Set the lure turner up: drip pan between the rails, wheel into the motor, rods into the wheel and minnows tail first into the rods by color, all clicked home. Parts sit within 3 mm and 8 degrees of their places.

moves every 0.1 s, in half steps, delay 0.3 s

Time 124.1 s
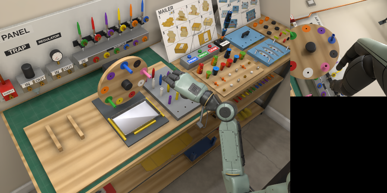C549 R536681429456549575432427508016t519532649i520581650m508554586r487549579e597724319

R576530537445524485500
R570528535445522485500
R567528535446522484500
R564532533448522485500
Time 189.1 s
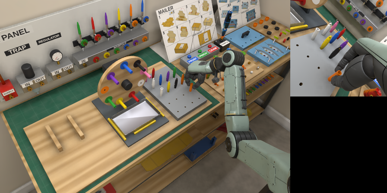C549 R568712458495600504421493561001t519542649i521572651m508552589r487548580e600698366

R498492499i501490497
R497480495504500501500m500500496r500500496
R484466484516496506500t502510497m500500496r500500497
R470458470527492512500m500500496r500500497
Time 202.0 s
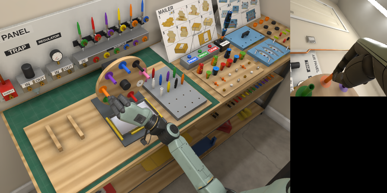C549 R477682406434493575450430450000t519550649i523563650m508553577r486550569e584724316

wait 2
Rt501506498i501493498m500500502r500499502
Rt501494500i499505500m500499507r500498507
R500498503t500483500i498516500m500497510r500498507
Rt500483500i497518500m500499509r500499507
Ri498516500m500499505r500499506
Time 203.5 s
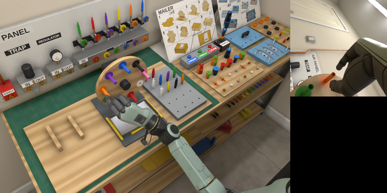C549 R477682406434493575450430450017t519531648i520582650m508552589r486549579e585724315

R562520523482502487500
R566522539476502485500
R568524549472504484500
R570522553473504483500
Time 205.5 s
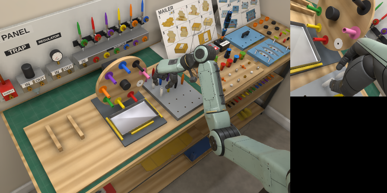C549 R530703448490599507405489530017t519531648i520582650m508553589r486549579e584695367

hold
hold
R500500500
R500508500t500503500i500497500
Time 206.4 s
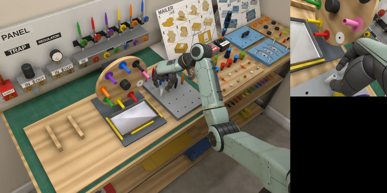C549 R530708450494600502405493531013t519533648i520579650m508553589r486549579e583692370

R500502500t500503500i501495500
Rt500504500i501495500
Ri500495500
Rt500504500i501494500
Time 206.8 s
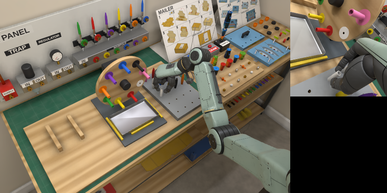C549 R530712450494600502405493531006t520538648i521573650m508553589r486549579e583693369

R500496500503500500500t500502499i500496498
R500488497t500506498i501493497m500500497r500500498
R499478494507496501500t501510497i502491496m500500496r500500496
R498468493520490501500m500500496
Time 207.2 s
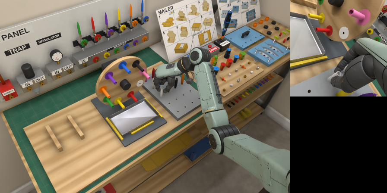C549 R530712450493600502405493531001t520540649i522569651m508553589r486549579e583693369

R496470486534484503500t501510497m500500496r500500497
R494478482546478504500i501491497m500500496r500500497
R494490479552474507500m500500496r500501497
R494498479555472506500m500500496r500501497
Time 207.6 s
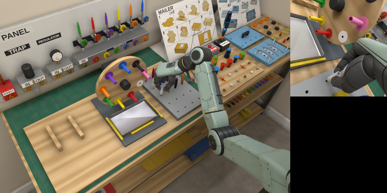C549 R530708449493599510404490527001t519541648i522568650m508553585r486549576e583695367

R494504479557472506500m500500496r500501497
R491506477557472506500
R489504473557472506500m500501497r500501497
R484500469557472506500
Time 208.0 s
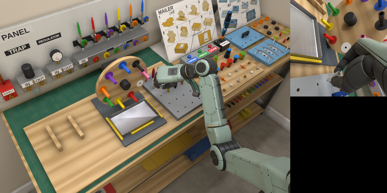C549 R528704446484588544402481502000t519541648i522568650m508553580r486549572e586705356

R481498463556472505500
R479496459556470505500
R479494459556472505500
R481494466555474506500
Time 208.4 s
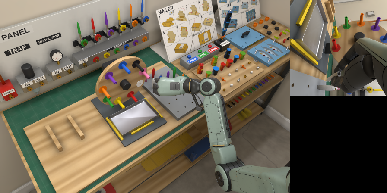C549 R525703442467560573406481473001t519541648i522568650m508554576r486551568e590715341

R481494473552474507500
R477496486546476504500t502509497r500501499
R476498498536482504500
R481498505522488502500
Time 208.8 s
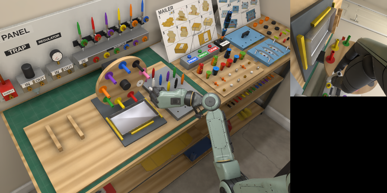C549 R519700433449525582414495449001t519541648i522568650m508554576r486551568e593721329

R488500508510494501500
hold
hold
hold
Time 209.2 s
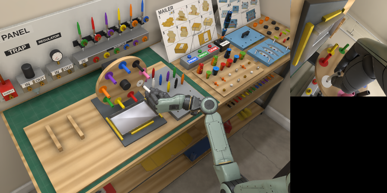C549 R514699432437502578422507438001t520541648i522568650m508554576r486552567e593721329

R497498500504498501500
R494498501
R495498503502498501500
R495498506
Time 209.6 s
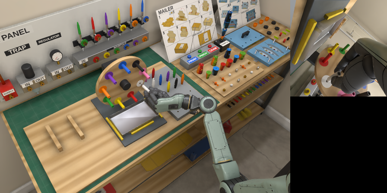C549 R514699433437501577423508437001t520541648i522568650m508554576r486552567e593721330

R495500509
R494500508
R496500505
hold
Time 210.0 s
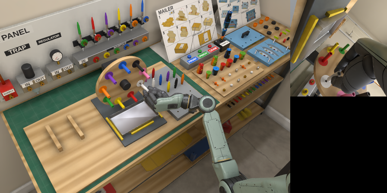C549 R512698433436498577424509436001t520541648i522568650m508554576r486552567e592720331

hold
hold
hold
R497500503t502515496i502485495r500500501
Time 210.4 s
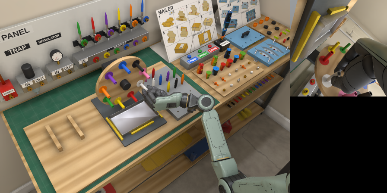C549 R511698434436499577424509436001t520541648i522568650m508554576r486552567e592720332

R496500507t502521493i503480492
R495498509t503521493
R495498509i504479492
R493500512r500500499
R492500516
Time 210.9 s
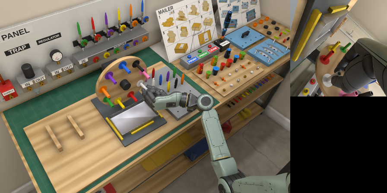C549 R511698436436498577424509436000t520542648i522568650m508554576r486552568e592720332

hold
hold
R496500507
R500500503
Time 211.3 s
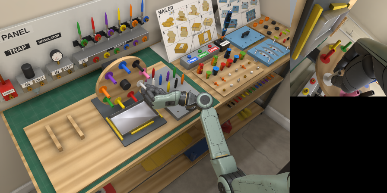C549 R510698437435499576424509436000t520543648i524568650m508554576r486552567e591719334

R503500497
R505500494
hold
R504500495
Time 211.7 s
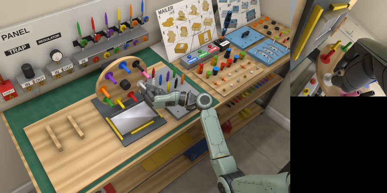C549 R510698436435499576424509436000t520543648i524568651m508554576r486552567e591719334

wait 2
R503498497t502510497i501489496
R501498498t501500500i500499500
R505496494t500499500i500501500
R512492486497502500500
R524486481490506499500t499500500i500500499
R537478481481510497500t500499500
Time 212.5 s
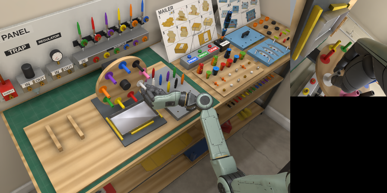C549 R510698436436499577424509436001t520542648i524569651m508554576r486552567e591719333

R545474496469516497500t500495500i500502499m500500501r500500501
R544476516457520495500t500491500i498509499m500499506r500498506
R535484539451522496500t499491501i497510500m500498509r501497508
R528492557448524493500t499495501m500499509r501497508
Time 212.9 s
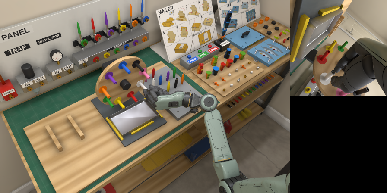C549 R515695433439505579421505439003t520541648i524572651m508554576r486552567e593720330

R520500566447526495500m500500507r500499506
R515506570447528495500i499500500m500500503r500500504
R510508566447526495500m500500502
R505506559447526495500
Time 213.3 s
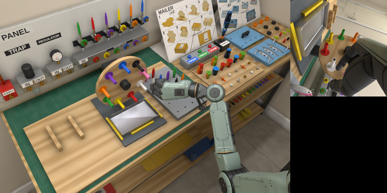C549 R524693441453536581412489454016t519531649i521581650m508552585r487548575e592717339

R505504554447526492500m500500501r500500501
R503502547448526493500
R504500542448526493500
R504502539447526495500
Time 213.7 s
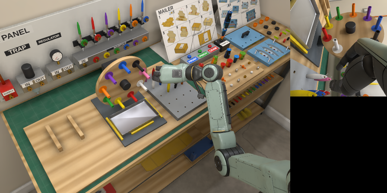C549 R527696455470568567404479479016t519531649i520581650m508552588r487548579e589706356

R505504535450526495500
R504508532451524493500
R504514527457522495500
R503522521466518497500
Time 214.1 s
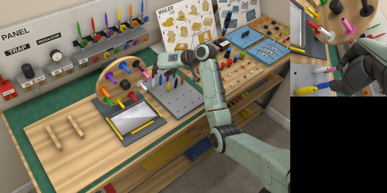C549 R529698463485591538402481507016t519531649i520581650m508552589r487548580e584691371

R504524514478512498500
R502516507490506499500
R500510500497502500500
hold
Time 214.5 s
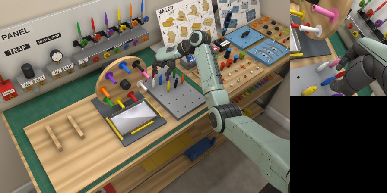C549 R530702468493599507404491528016t519531649i520581650m508552589r487548580e582676381

hold
hold
R499522504t500503500i500498500
R499542507498500499500t500506500i500494500
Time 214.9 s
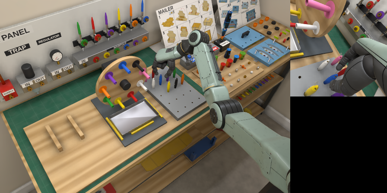C549 R530704469493600502405493531016t519531649i520581650m508552589r487548580e582673383

R501544506t500506500
R502532501t500506500i501494500
R501516498t500506500i501494500
Rt500505500i501494500
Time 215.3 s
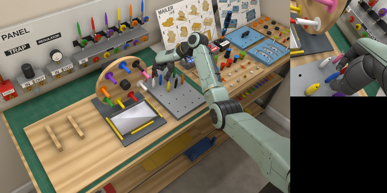C549 R530709470494600502405494531012t519534649i520579650m508552589r487548580e582674383

R498500499t500506500i501494500
Rt500502499i500498499
Rt501505498i501495498m500500499r500500499
Rt501509497i501491497m500500497r500500496
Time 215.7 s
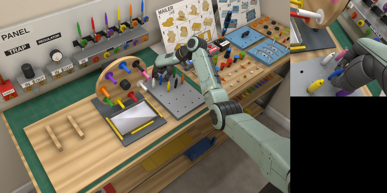C549 R530713470494600502405494531002t519541649i521572651m508552589r487548580e582674382

R500492500t502511497i502490497m500500496
R501480498502500501500m500500496r500500496
R502458488507500504500i502490497m500500496r500500497
R503444474512500507500i501490497m500500496r500500497
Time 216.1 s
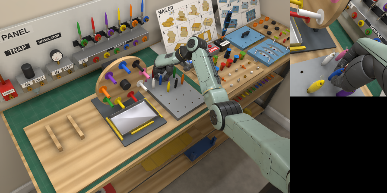C549 R530714470494600502405494531000t519542649i522570650m508552588r487548578e582675382

R501444464517498511500m500500496r500500497
R502450460519498511500m500500496r500501497
R502454457521498512500m500500496r500501497
R500458453524498515500
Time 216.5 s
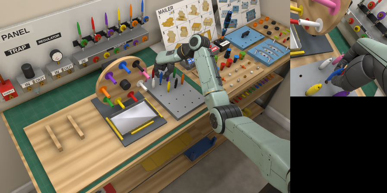C549 R530705467491599507405489530000t519543649i522570650m508552582r487548573e583679379

R500460448526496516500m500501498r500501498
R501460443527496517500
R500458438532496521500m500501499r499501498
R496456429538496524500
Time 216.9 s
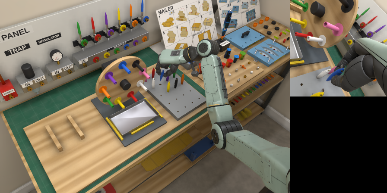C549 R530695459481595524407475526000t519543649i522570650m508552577r487549570e586692370

R494454422541496526500
R490454416544494529500
R485456415548494530500
R478460414551494532500
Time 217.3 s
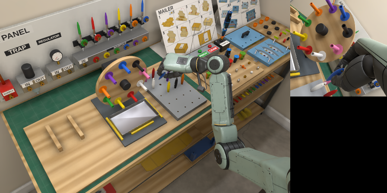C549 R529685446466582546412456515000t519543649i522570650m508554576r486551568e590706356

R471462416551494532500
R463466422548496530500
R457472430545496527500
R452478442541496526500
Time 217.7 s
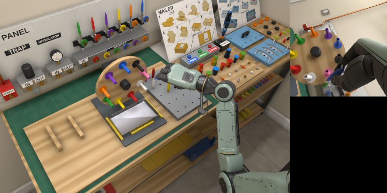C549 R526674428449552568424436492000t519543649i522570650m508554576r486551567e593719334

R450480453535496524500
R450484466530496520500
R449488483526498516500
R456492497518498510500
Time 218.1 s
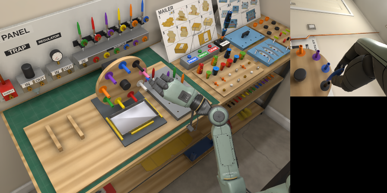C549 R516665413440515578438429466000t519543649i522570650m508554576r486551567e595725315

R471496504509498505500
R488498505
R496498502502500501500
hold
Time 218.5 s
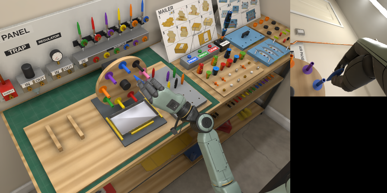C549 R506661408438493578447430452000t519543649i522570650m508554576r486551567e593725313

hold
Rt503511497r500501500
R500502503498500499500
R499502507495498496500
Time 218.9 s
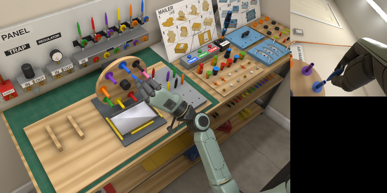C549 R504661409438491578448430451000t519543649i522570650m508554576r486551567e592725314

R498500509495498496500
R497500510
R495500509
R494500508
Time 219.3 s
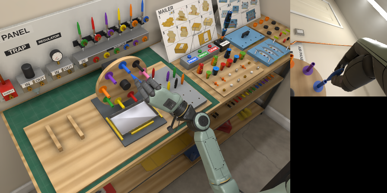C549 R504661409437493578448430452000t520543649i522570650m508554576r486552567e592725315

R495498506
hold
hold
hold
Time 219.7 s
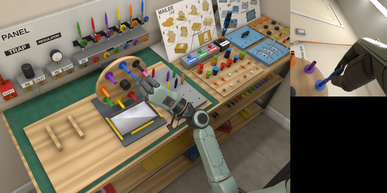C549 R503661411437495578447430452000t520543649i522570650m508554576r486552567e591724316

R499500502t503516494i502485494r500500501
R497502503t504522492i503479492
R496502507t504522492
R495500509t504522492r500500499
R490500515i504479492
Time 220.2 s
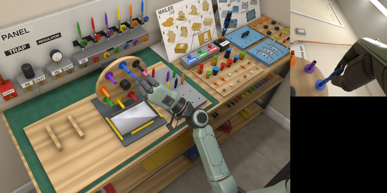C549 R502661412437494578447430452000t520543649i522569650m508554576r486552568e590724317

R486502523
R488504521
Rt502521492i503478491
R493506512
